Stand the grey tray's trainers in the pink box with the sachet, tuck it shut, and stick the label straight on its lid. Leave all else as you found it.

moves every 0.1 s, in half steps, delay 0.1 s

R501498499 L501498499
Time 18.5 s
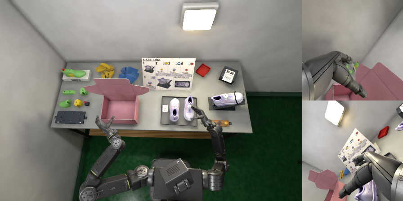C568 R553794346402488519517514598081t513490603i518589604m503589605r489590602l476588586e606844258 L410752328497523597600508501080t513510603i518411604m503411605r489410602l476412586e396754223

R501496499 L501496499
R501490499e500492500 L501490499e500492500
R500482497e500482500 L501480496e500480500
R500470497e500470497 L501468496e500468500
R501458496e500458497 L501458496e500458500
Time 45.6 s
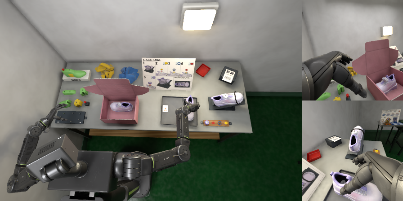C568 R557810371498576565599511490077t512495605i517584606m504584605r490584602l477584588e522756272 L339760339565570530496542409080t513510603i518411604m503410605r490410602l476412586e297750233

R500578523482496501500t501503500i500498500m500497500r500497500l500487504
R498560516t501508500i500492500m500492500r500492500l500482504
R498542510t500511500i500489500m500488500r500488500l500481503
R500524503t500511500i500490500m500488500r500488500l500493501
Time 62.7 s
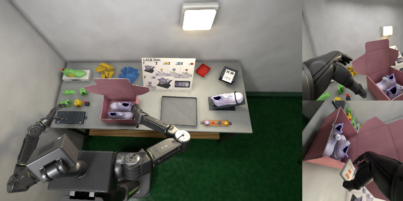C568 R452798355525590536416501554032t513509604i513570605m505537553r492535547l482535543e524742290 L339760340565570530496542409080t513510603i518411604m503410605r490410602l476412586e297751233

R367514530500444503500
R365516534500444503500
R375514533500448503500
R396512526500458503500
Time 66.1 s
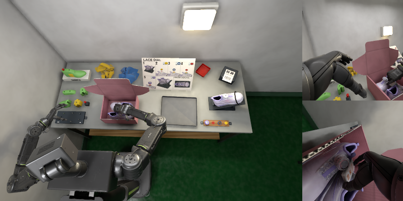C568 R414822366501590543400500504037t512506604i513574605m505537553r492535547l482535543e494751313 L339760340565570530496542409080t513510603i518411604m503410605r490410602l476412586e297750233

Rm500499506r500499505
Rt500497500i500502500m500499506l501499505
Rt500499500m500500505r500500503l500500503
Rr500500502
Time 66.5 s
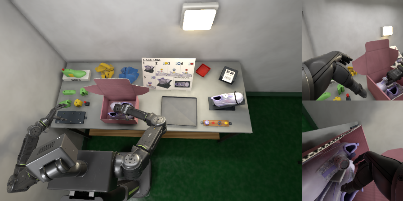C568 R414822366501590543400500504046t513499604i513579605m505536559r492534551l482534546e494751313 L339760340565570530496542409080t513510603i518411604m503410605r490410602l476412586e297750233

Rr500500502l500500501
Rr500500503l501499502
hold
Rl500500501
Rl500500501
R503488497 L513496504501498499500t500495501i500505501m500506500r500506500l500504502
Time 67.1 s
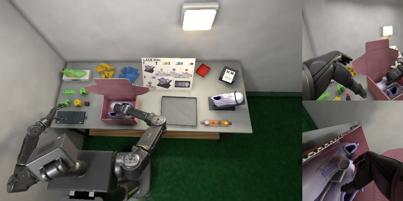C568 R414822366501590543400500504046t513499604i513579605m505536562r492533555l482533550e494751313 L339760340565570530496542409080t513510603i518411604m503410605r490410602l476412586e297750233

R503470497 L532490513506496497500t500489501i500511501m500511500r500511500l500508504
R503442497 L562480529509492494500t500489501i500512501m500512500r500512500l500508504
R501414496 L594468545511488492500t500487500i500512500m500512500r500512500l500506503e501532564
R500404497497504506500t500505500i500493500 L615458558513486490500t500488500i500511500m500512500r500512500l501507503e533580591
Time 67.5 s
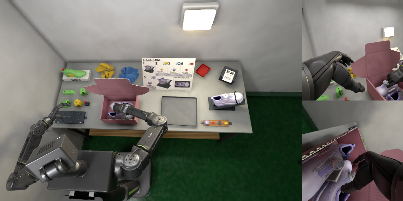C568 R414816365501590543400500504046t513499604i513579605m505536562r492534555l482533550e496749313 L345758343566568533500545410065t513500605i518422606m503421605r490421602l476419590e296750236

R499408501493514515500t500511500i500488500 L624450564514486492500t500488500i500511500m500512500r500512500l501509502e568614612
R494424508486528528500t500512500i500487500 L625444571510490493500t500496500i500501500m500501500r500506500l500509501e589616637
R491442514480540539500t500511500i500494500 L625440576507494496500t501485498i500507499m500503499r500505500l500509500
R487454518477548545500t500507500i500495500 L626438581t500497500i500504500m500504500r500503500l500501500
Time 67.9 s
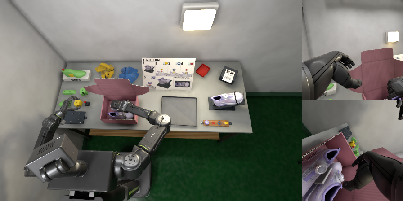C568 R413802366496592538401491514030t513509605i513567605m505536562r492534555l482533550e500745313 L364751354566562542508550413045t513489605i518432606m503431605r490433602l477430592e304765252

R488460520477552551500t500502500 L625438585500502500500t500498500m500505500l500503500
R488462520478552552500t500501500i500497500 L623436586497504503500t500499500m500501500
R491464520480554554500t500501500i500497500 L619436585494506506500t500501500m500501500
R491464517481552552500t500507499i500492499m500500499r500500498l500500498 L619436585493510507500m500501500
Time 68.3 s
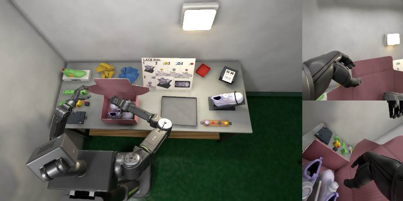C568 R410795370480594529416468544024t513514605i513564605m505536562r492534555l482533550e501751308 L384742369566563541507549413035t513483604i518437606m503435605r490436602l477434592e320774280

R493466515482552551500t500502500i500499500m500500501r499500500l500500499 L618434586491512508500
R493466515485552551500t500499500i500502500l500499500 L608438579489512508500
R494464514487554552500t500497500r500500501l500500501 L588448565490510507500
R498464513489554555500 L562462543494506506500
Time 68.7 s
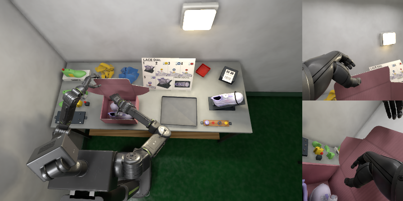C568 R408789373461588528445454569021t513516604i513562605m505536563r491533555l482532550e498763299 L403732383566568533499544410035t513484604i518437606m503436605r490436602l477434592e335767306

R500464511491554556500 L532478522
R503464509494554557500
R507464507497552559500 L503496500
R513464507498550561500
